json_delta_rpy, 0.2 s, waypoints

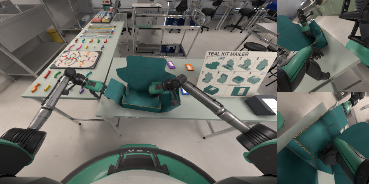R 459 -108 823, 30 -10 -95, 11 99 -7, 0, tips 25 40 124, 20 50 124, 5 42 120, -12 45 119, -25 49 108. L 442 235 824, -2 -17 -99, 10 98 -17, 65, tips 15 -7 124, 21 -87 125, 4 -87 125, -13 -88 121, -28 -89 109. Base. Head 0 50. Camera 106 0 1344, 59 0 -81, 0 -100 0

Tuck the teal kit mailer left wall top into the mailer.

{"right": {"position": {"x": -0.2, "y": 0.0, "z": -2.9}, "rotation": {"roll": 0.1, "pitch": 0.3, "yaw": 0.0}, "thumb": {"thumb_x": -6.0, "thumb_y": 33.0, "thumb_z": -17.0}, "index": {"index_x": -0.8, "index_y": -21.7, "index_z": -11.6}, "middle": {"middle_x": 0.0, "middle_y": -0.2, "middle_z": -0.1}, "ring": {"ring_x": 0.3, "ring_y": 0.4, "ring_z": 0.1}, "little": {"little_x": -2.3, "little_y": 1.0, "little_z": 1.0}}, "left": {"position": {"x": 1.0, "y": 1.5, "z": -0.1}, "rotation": {"roll": 0.1, "pitch": 0.0, "yaw": 0.0}, "thumb": {"thumb_x": -0.1, "thumb_y": 0.3, "thumb_z": 0.1}, "index": {"index_x": 0.0, "index_y": 0.2, "index_z": 0.0}, "middle": {"middle_x": 0.0, "middle_y": -0.1, "middle_z": 0.0}, "ring": {"ring_x": 0.1, "ring_y": 0.2, "ring_z": 0.0}, "little": {"little_x": 0.1, "little_y": 0.0, "little_z": 0.1}}, "base": {"forward": 0.2, "left": 0.0, "turn_left": 0.0}}
